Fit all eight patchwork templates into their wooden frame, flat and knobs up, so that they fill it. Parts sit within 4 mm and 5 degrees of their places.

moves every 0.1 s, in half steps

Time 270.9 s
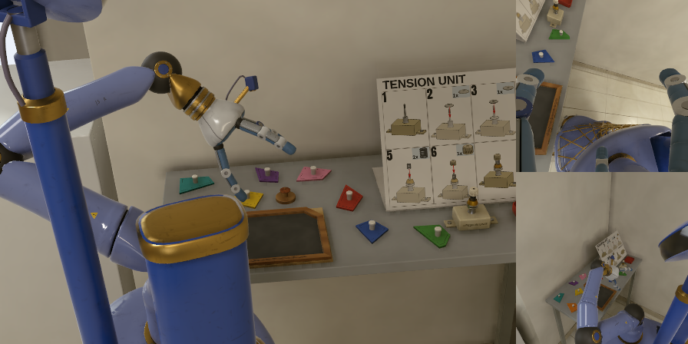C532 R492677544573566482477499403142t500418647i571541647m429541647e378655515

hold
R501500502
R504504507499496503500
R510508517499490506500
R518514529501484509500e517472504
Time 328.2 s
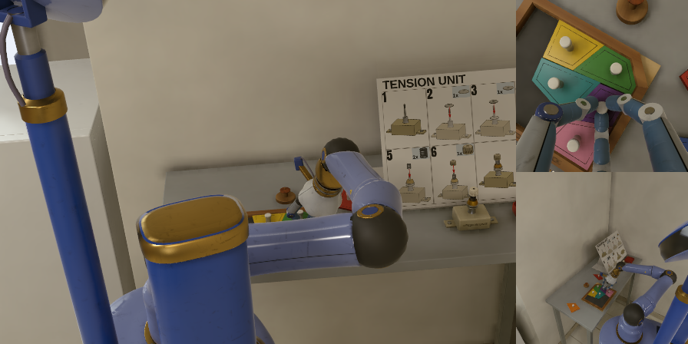C532 R510741582474588539597524509011t500486646i512507646m489506646e532675478

R500488500
R500492500m502498499
R500496500
hold
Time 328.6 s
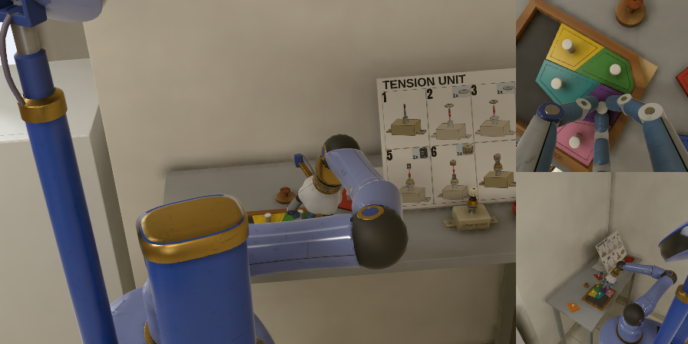C532 R510740582474588539597525509011t500486646i512507646m489506646e532675477

hold
R500502500503496498500
R500502500504494495500
R500504500
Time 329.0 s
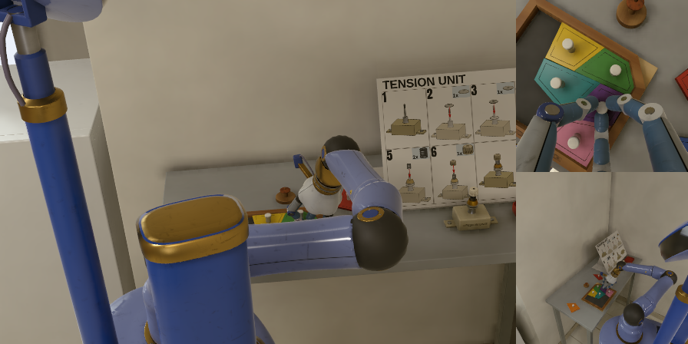C532 R510740582475588540597523511011t500486646i512507646m489506646e532675477

R498504501m504498498
R498506501
R500506500
R500506500
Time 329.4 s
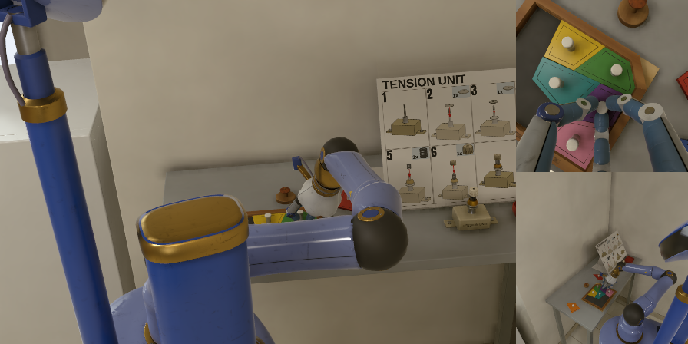C532 R510741583475588540597522512011t500486646i512507646m489506646e532675477

R500504500
R500504500
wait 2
Rt500503499m502499499
Rt500501500i499499500m501500500
Rt500499500i501500500m499500500
Rt500499500i501501500m499501500
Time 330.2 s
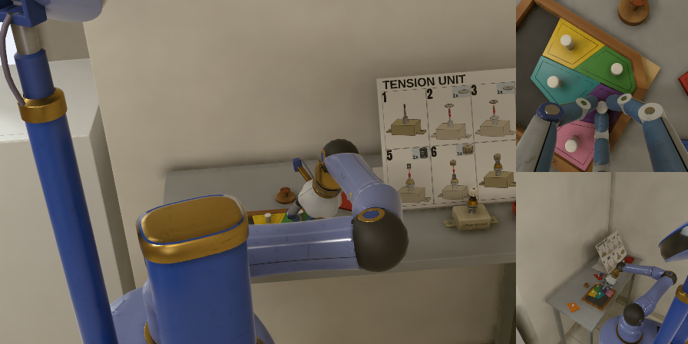C532 R510742582475588540597522512012t500486647i513507647m489506646e532676477

Rt500498500i502501500m498501500
Rt500498500i502501500m497502500
Rt500497500i503502500
Rm497502501
Rm498502501
Rm497502501
hold
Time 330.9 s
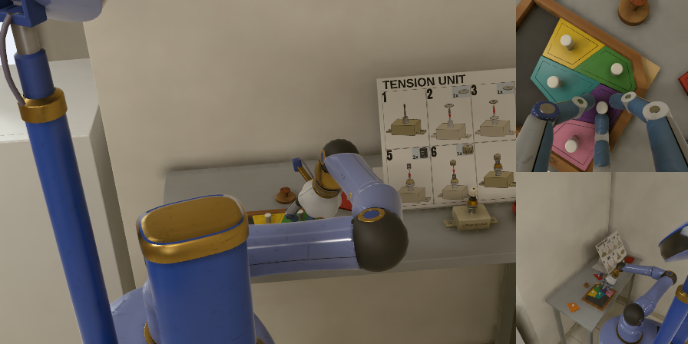C532 R510742582475588540597522512020t500482647i517510647m486508646e532676477

R500490500
R503478501500502500500t500498500i501501500m495503501
R522468501500510500500t500495500i504502500m495503500
R542464500500520500500
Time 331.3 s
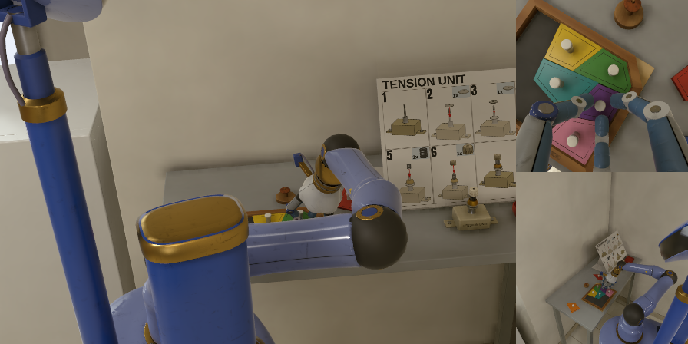C532 R512738583476588540597522509026t500479647i518510647m482510647e531674477

R561468500498530501500
R575476501498536501500
R581482502498538501500
R583488501500538500500
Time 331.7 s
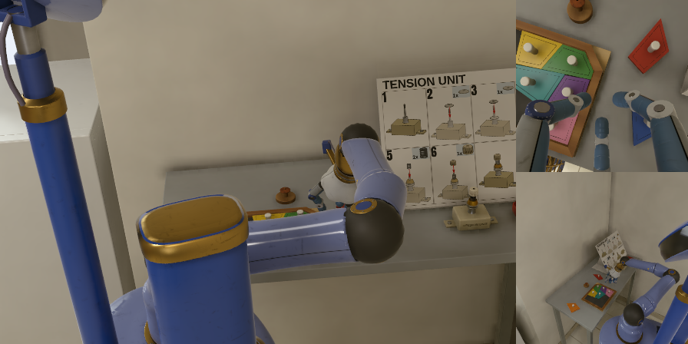C532 R527733583485589544596523486031t500477647i521512647m480512646e529669474

R581494502499538498500
R578500501499536498500
R562508502500528500500
R544516499500520500500
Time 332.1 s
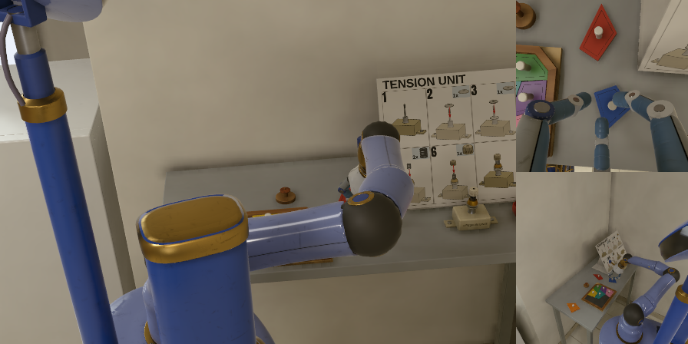C532 R541732583495589546590524464031t500477647i521512647m480512646e529667475

R523512500499512498500
hold
hold
hold
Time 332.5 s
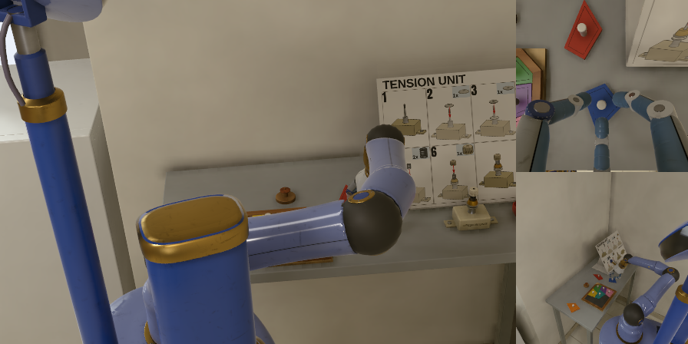C532 R546734583498589546588523458031t500477647i521512647m480512646e529667476

R500516500
R497532499e507526496
R497538499503500501500e507526496
R500534500t500502500i498499500m502499501e504518500
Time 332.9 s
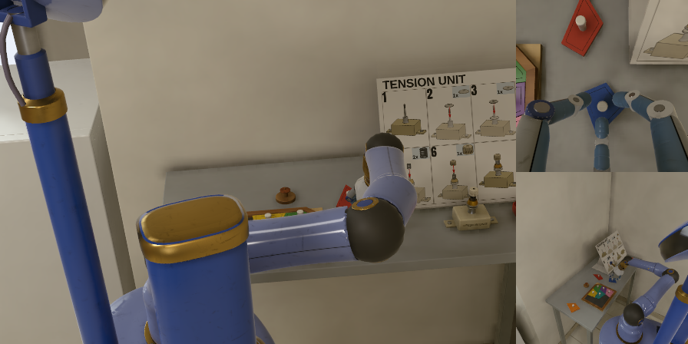C532 R546740583498589546588524458031t500477647i521512647m480512646e530670475

R500524500t500503499i496498498m503499499e503510501
R500516500t500506498i492496497m507496497
Rt500501500i499500500m501500500
hold
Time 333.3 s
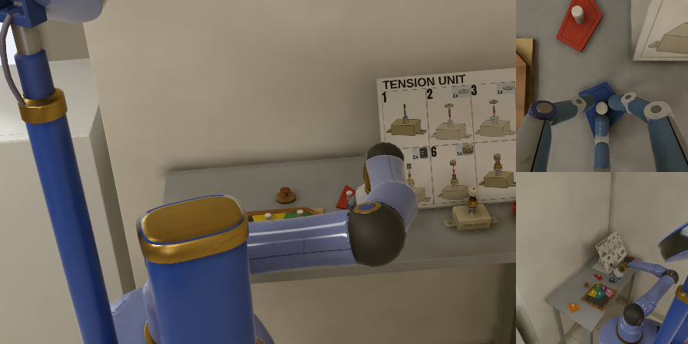C532 R546743583498589547588524458021t500481646i515509645m484509645e530672476

hold
Rt500504501i497498501m502498501
hold
Rt500505500i496497500m503498501
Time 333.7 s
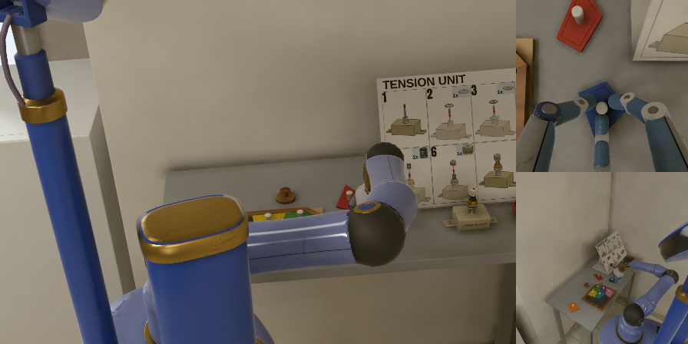C532 R546743583498589546588524458018t500483647i515509647m485508647e530672476

Rt500505499i495497499m504498500
Rt500502499i498499499m502499499
Rt500505498i494497497m506497497
Rt500506497i493496496m507496496
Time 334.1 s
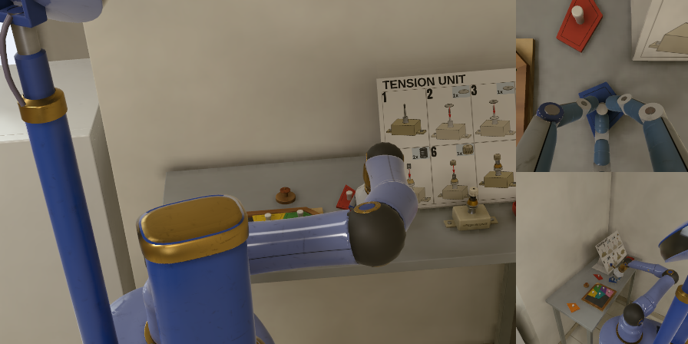C532 R546743583498589546588524458011t500487646i512507646m488507646e530672476

Rt500505498
R500496500m505497497
R500492500
R500482500
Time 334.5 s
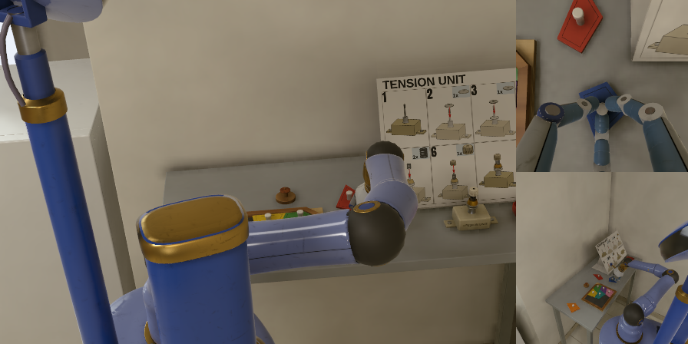C532 R546742583498589546588524458011t500487646i511507646m488507646e530671475

R500470500
R500472500
R500484500
hold
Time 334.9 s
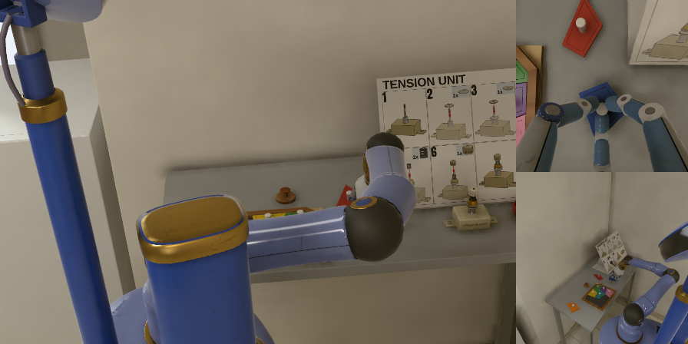C532 R546738583498588547588524458011t500487646i511507646m488507646e529669475

hold
hold
R490492499500508500500
R481484495500520500500
R471480492498530501500
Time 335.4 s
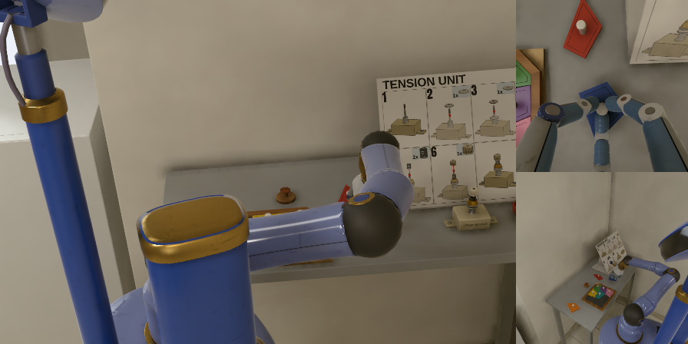C532 R544736582501588547585524453011t500487646i511507646m488507646e528666475

R467484492498536501500
R464488491500538500500e474438507
R461490491500540500500e472440512
R463492490498540501500e471440518
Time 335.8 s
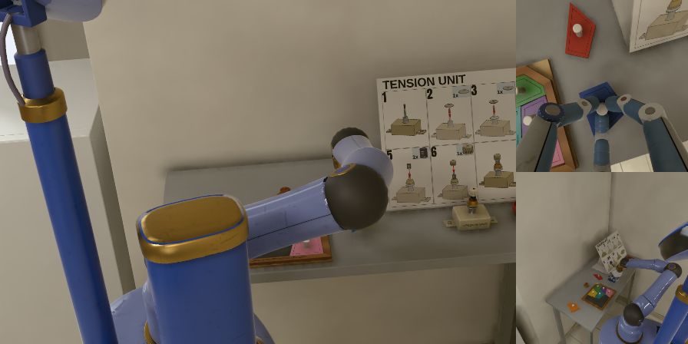C532 R537733581513589544569524432011t500487646i511507646m488507646e523653476

R464494491498540501500e471444525
R464494491498540501500e473448528
R464496491500540500500e475454532
R463496492500540500500e476458534
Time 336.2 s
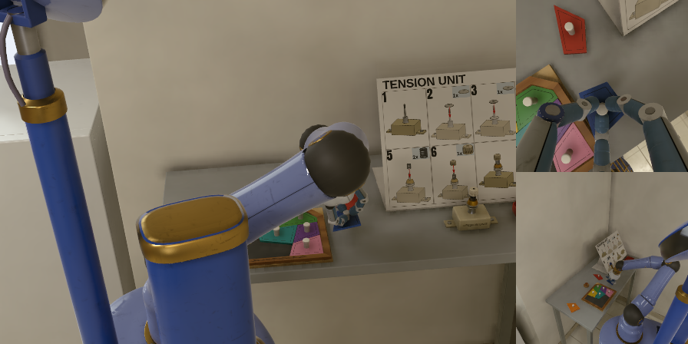C532 R530732579525589538547523415011t500487646i511507646m488507646e517641481

R464496491498540501500e478464537
R464496491498540501500e479468539
R465496493500540500500e481472542
R465496493500540500500
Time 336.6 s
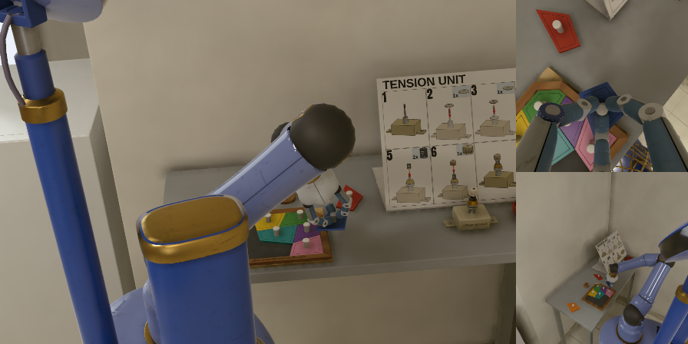C532 R523731577534589530520524405011t500487646i511507646m488507646e512635489

R465498493498540501500
R465498493498540501500
R464498494500540500500t500505498i495496498m505498498
R464498491500540500500e486488546
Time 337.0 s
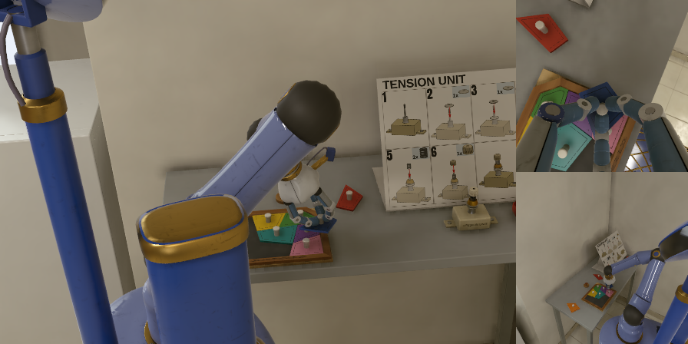C532 R515731575541589519493524403010t500487646i511507646m488507646e508630498

R465500493498540501500e488492545
R465500493498540501500e488494545
R465500493500540500500e485494544
R465500493500540500500e487494543
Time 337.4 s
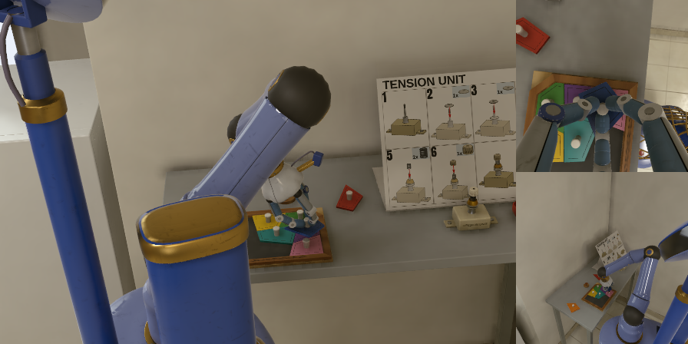C532 R508731573544590506465524409011t500488646i512507646m488507646e505628508

R466502495500540500500e491498543
R466502495500540500500
R467502492499540503500
R465502493499540503500
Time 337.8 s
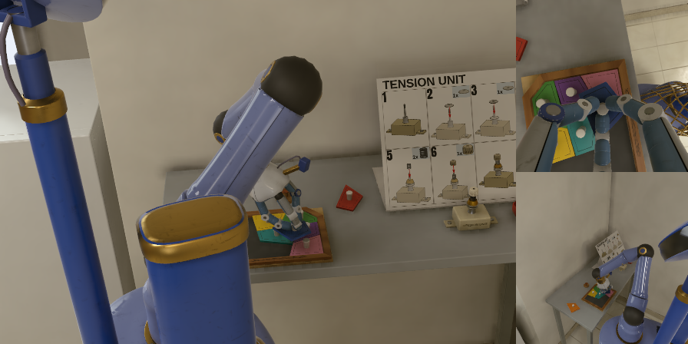C532 R502732572544590495443524421011t500488646i512507646m488507646e503628516

R465504493500540500500
R465508493500538500500
R468510494500538500500e499512533
R472514493500534500500
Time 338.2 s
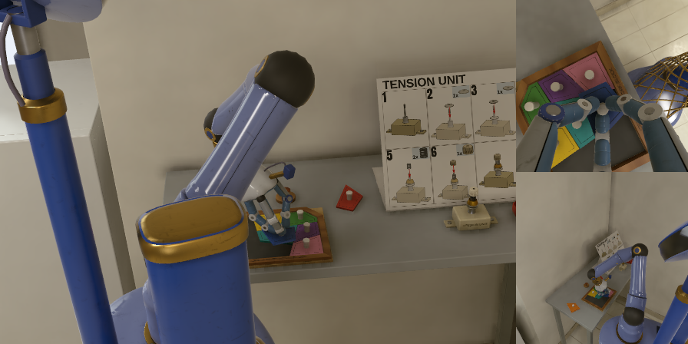C532 R493733570540590482421524443011t500488646i512507646m488507646e501629523

R478520495500528500500
R487526498
R496528500499504503500
R498520501i494496497m504496498
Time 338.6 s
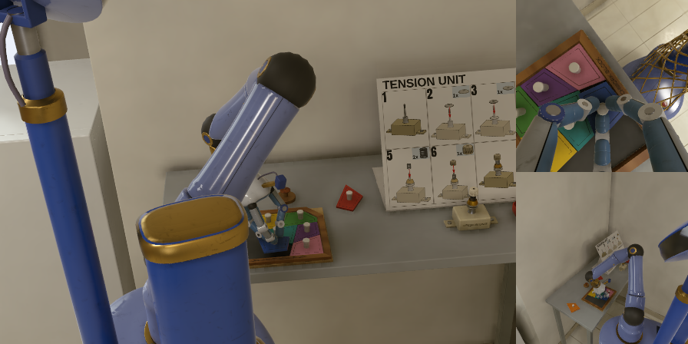C532 R490738569537590477415523453011t500488646i512507646m488507646e502632529

hold
hold
hold
R501500497501502502500
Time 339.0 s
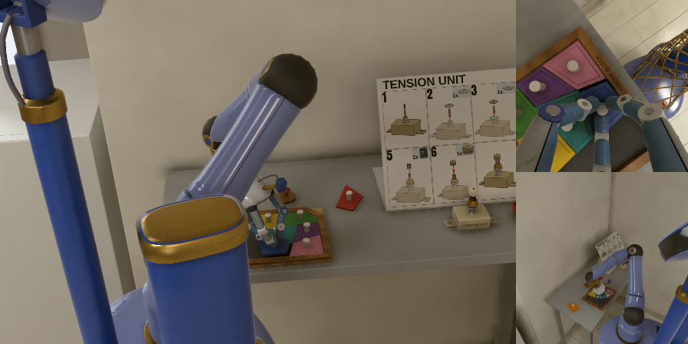C532 R490739569536590477415523453010t500488646i511507646m488507646e502632529

R499504498499504503500
R500506500
R500506500
R500504500
